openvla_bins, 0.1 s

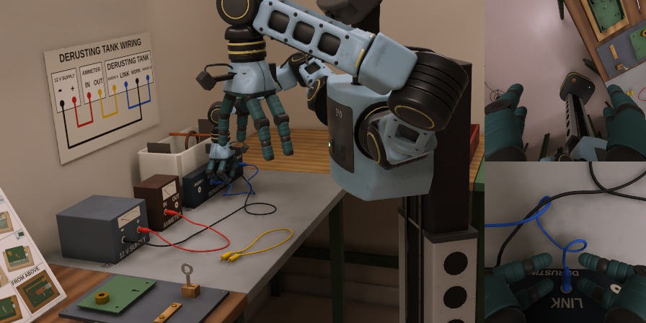R -57 64 2043, 7 96 28, -39 28 -88, 29, tips 19 -23 109, 19 23 109, -19 23 109, -19 -23 109. L 19 -30 1043, 8 96 27, -55 -18 81, 112, tips 19 66 131, 19 -66 131, -19 -66 131, -19 66 131. Base. Camera 664, -7 -96 -27

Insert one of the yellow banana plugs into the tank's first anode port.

130 122 116 128 122 126 67 128 128 128 128 128 128 128 128 128 128 128 128 128 128 128 128 128 128 255 128 128 128 128 128 128 128 128 128 128 128 128 128 128 128
